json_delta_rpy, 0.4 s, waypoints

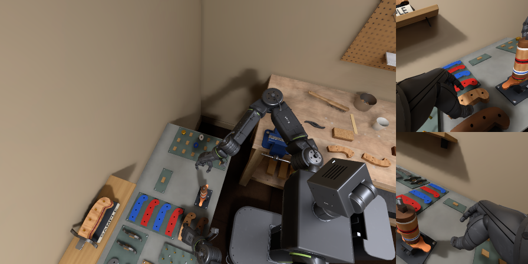R 490 -139 119, 4 40 -91, 100 -3 3, 23, tips 12 15 104, 13 64 106, 5 37 63, -9 34 55, -18 34 49. L 474 122 83, 0 -40 -92, -99 12 -5, 24, tips 13 -14 104, 13 -64 106, 6 -36 62, -8 -34 55, -18 -33 50. Base. Camera 409 237 1122, 14 -50 -86, -97 -25 -1

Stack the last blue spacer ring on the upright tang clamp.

{"right": {"position": {"x": 62.2, "y": -160.2, "z": -70.5}, "rotation": {"roll": 0.9, "pitch": -0.3, "yaw": 1.8}, "thumb": {"thumb_x": -0.2, "thumb_y": -0.2, "thumb_z": 0.0}, "middle": {"middle_x": 0.0, "middle_y": 0.1, "middle_z": 0.2}, "ring": {"ring_x": 0.0, "ring_y": 0.1, "ring_z": 0.3}, "little": {"little_x": 0.9, "little_y": -1.0, "little_z": 0.3}}, "left": {"position": {"x": 0.2, "y": 0.0, "z": -0.1}, "rotation": {"roll": 0.1, "pitch": 0.0, "yaw": 0.0}, "thumb": {"thumb_x": -0.1, "thumb_y": -0.1, "thumb_z": 0.0}, "index": {"index_x": -0.1, "index_y": -0.2, "index_z": 0.0}, "middle": {"middle_x": 0.0, "middle_y": -0.2, "middle_z": -0.3}, "ring": {"ring_x": 0.0, "ring_y": -0.1, "ring_z": -0.8}, "little": {"little_x": 0.1, "little_y": 0.0, "little_z": 0.1}}, "base": {"forward": -0.1, "left": -0.1, "turn_left": 0.0}}
